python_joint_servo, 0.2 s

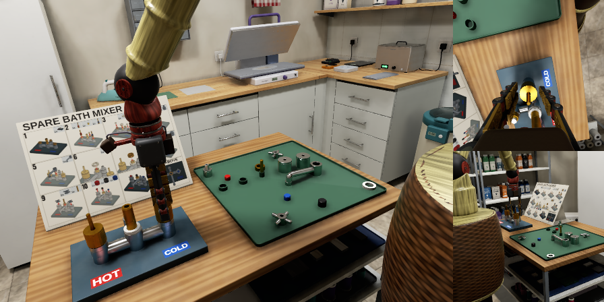R joints -37 33 32 76 0 38 144, 538 386 104, -1 -1 -100, -96 28 0, 50. Torso joints 371. Base. Camera -20 533 486, 78 -46 -42, -54 -84 -7
arm.servo_j([-0.650, 0.579, 0.565, 1.328, -0.002, 0.671, 2.506])
arm.gripper.move(0.050)
torso.move(0.371)
base.move(0.000, 0.000, 0.000)

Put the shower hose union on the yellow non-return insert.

arm.servo_j([-0.647, 0.531, 0.547, 1.347, -0.002, 0.718, 2.503])
arm.gripper.move(0.042)
